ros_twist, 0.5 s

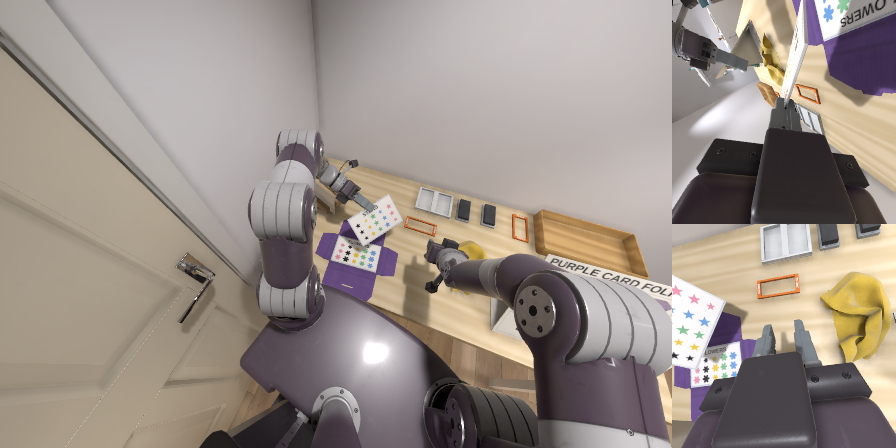R 448 -36 934, 66 24 -71, 28 -96 -6, 30. L 456 210 943, 14 -86 -48, 43 49 -76, 2. Base. Camera -1 41 1580, 44 30 -84, 56 -83 0

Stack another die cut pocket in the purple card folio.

right_twist: {linear: {x: 0.000, y: -0.001, z: 0.000}, angular: {x: 0.00, y: 0.00, z: 0.00}}
right_gripper: {position: 0.030}
left_twist: {linear: {x: -0.121, y: -0.034, z: -0.098}, angular: {x: 0.19, y: 0.39, z: -1.47}}
left_gripper: {position: 0.000}
cmd_vel: {linear: {x: 0.000, y: 0.000}, angular: {z: 0.000}}
